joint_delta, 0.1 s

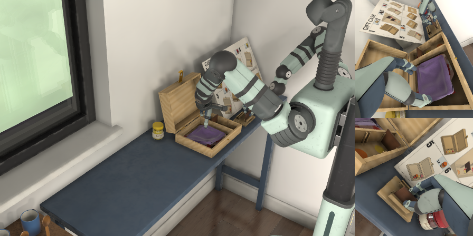R joints 122 55 28 134 26 46 -40, 433 -241 43, 9 2 -100, 100 3 9, 6, tips 13 30 105, 20 47 106, 5 49 105, -9 34 55. L joints 136 16 22 112 -5 -8 -59, 476 61 132, -1 1 -100, -48 88 1, 62, tips 12 -2 104, 20 -76 105, 5 -77 105, -9 -34 55. Torso joints 710. Base. Camera -331 1379 1119, 50 -68 -54, -80 -60 2

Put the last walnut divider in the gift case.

R500500500500500500500495t500504500i500495499m500495500r500500500 L500500500500500500500499t500499500i500501500m500500500r500500500 B500500500
